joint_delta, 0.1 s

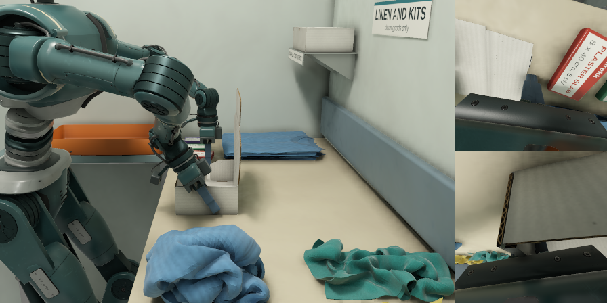R joints 84 26 -124 118 -148 75 -69, 416 -108 24, 55 -7 -83, -1 100 -9, 14. L joints 67 61 -94 107 73 -69 48, 399 280 12, 1 -4 -100, 2 100 -4, 0. Torso joints 417. Base. Camera 410 -1098 455, 4 96 -28, 100 -4 0

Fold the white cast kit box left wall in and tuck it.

R485488489485481508510498 L500490501500499497509500 T499 B500500500
